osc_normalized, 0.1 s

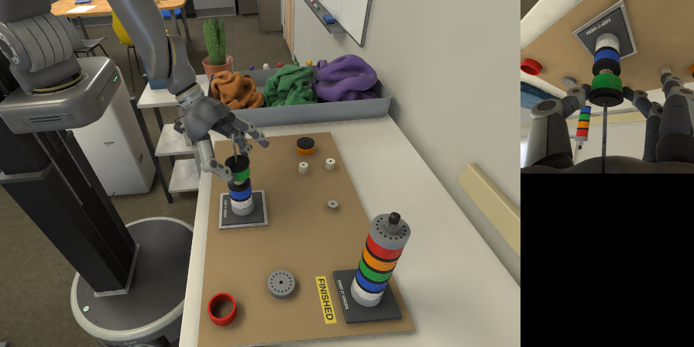R 494 -217 172, 42 -26 -87, 53 85 0, 49, tips 0 -38 175, 30 98 175, 0 34 178, -30 95 176. Base. Camera 520 -766 626, 4 75 -67, 99 -10 -5

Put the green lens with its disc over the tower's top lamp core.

[-0.001, 0.000, -0.046, 0.000, 0.000, 0.000, 0.55, 0.000, -0.044, 0.006, 0.000, 0.000, 0.000, 0.000, 0.063, 0.016, 0.000, 0.000, 0.000, 0.000, 0.000, 0.000]
